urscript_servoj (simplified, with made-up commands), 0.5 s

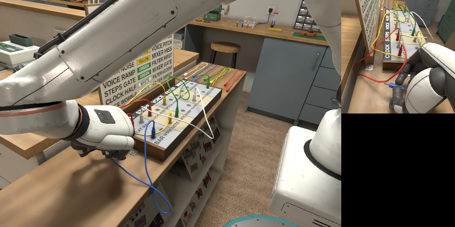R joints -43 44 81 -66 101 145, 593 267 41, 40 -14 -91, -36 -93 -1, 0, tips 25 53 155, 26 78 157, 9 62 96, -14 59 85, -30 57 77. Torso joints 459. Base. Camera 234 579 421, 40 -76 -51, -87 -50 6
servoj([-0.7571, 0.7676, 1.4182, -1.1475, 1.7674, 2.5222])
rq_move(255)
set_thumb([0.025, 0.053, 0.155])
set_index([0.026, 0.078, 0.157])
set_middle([0.009, 0.062, 0.096])
set_ring([-0.014, 0.059, 0.085])
set_little([-0.030, 0.057, 0.077])
set_torso([0.459])
set_base([0.000, 0.000, 0.0000])

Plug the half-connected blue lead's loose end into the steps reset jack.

servoj([-0.8248, 0.4530, 1.7142, -1.1824, 1.5832, 2.4087])
set_thumb([0.025, 0.061, 0.151])
set_index([0.028, 0.069, 0.153])
set_middle([0.009, 0.064, 0.090])
set_ring([-0.015, 0.060, 0.080])
set_little([-0.031, 0.058, 0.073])
set_base([0.000, 0.000, -0.0001])
